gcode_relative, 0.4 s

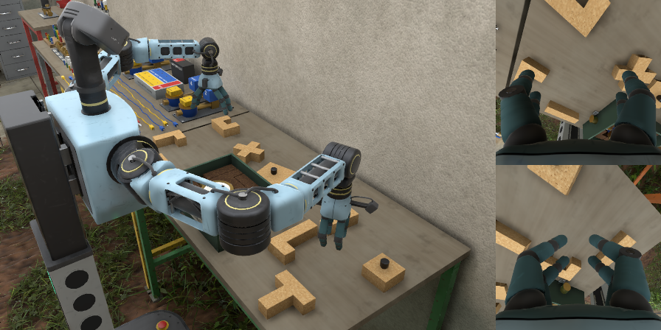R 443 -426 927, 0 0 -100, -82 -58 0, 30, tips 19 -23 131, 19 23 131, -19 23 131, -19 -22 131. L 541 353 958, -5 -1 -100, 55 -83 -2, 112, tips 19 69 129, 19 -69 129, -19 -69 130, -19 69 129. Base. Camera -166 -1022 1660, 45 72 -53, 84 -55 -3

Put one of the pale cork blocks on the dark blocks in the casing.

T1 G91 G1 X29.9 Y-29.9 Z-10.3 A0.1 B-0.5 C-43.6 S30.1
T2 G91 G1 X11.8 Y14.1 Z1.2 A0.0 B-0.8 C-2.8 S111.7
